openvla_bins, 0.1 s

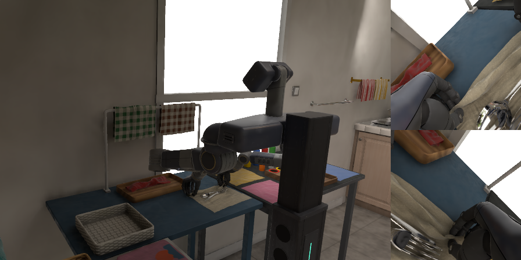R 160 319 1795, -7 97 25, -73 -22 65, 7, tips 16 40 121, 21 60 123, 4 63 124, -13 61 122, -28 64 110. L -11 341 1663, -6 97 25, 45 25 -86, 3, tips 16 -41 121, 21 -58 123, 4 -61 124, -12 -60 121, -28 -62 109. Base. Camera 706, 4 -98 -22

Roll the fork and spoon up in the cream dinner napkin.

128 128 128 128 128 128 5 128 128 128 128 128 128 128 127 128 128 127 128 128 127 128 128 128 128 128 128 128 6 128 129 129 128 128 128 128 128 128 128 128 128 128 128 128 128 128 128
